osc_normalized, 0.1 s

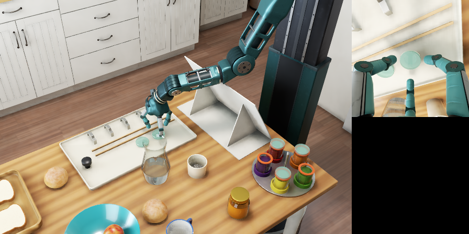R 437 -268 57, 0 1 -100, -49 87 1, 65, tips 0 -41 152, 35 20 152, -36 21 152. Base. Camera 1231 662 1155, -53 -55 -65, -72 69 0

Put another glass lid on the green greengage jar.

[0.000, -0.004, -0.056, 0.000, 0.000, 0.000, 0.12, 0.000, 0.000, 0.000, 0.000, 0.000, 0.000, 0.000, 0.000, 0.000, 0.000, 0.000, 0.000]
